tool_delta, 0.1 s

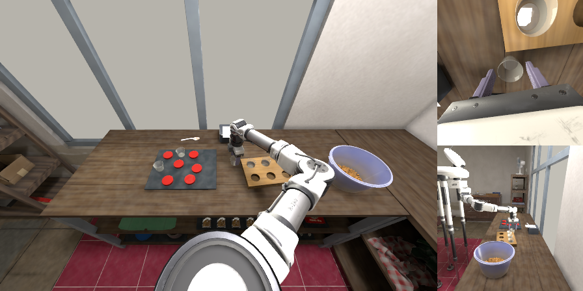R 94 647 539, 0 100 -1, 23 -1 -97, 65. Base. Head -1 45. Camera 1455, 0 71 70, 100 0 0

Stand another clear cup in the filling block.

R500500503500500500495 B500500500
